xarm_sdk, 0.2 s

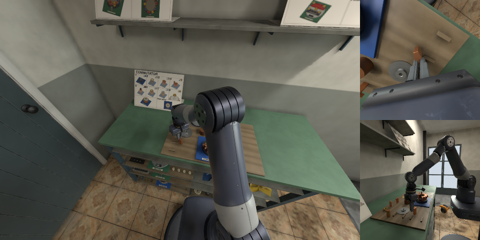R 467 275 58, 0 0 -100, -69 73 0, 6. Base. Camera 20 172 690, 68 15 -72, 22 -98 0
arm.set_servo_cartesian([466.5, 275.2, 58.0, 180.0, -0.1, -136.6])
arm.set_gripper_position(43)
base.move(0.0, 0.0, 0.0)

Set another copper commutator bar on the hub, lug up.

arm.set_servo_cartesian([466.5, 275.1, 62.1, 180.0, 0.0, -136.6])
arm.set_gripper_position(2)
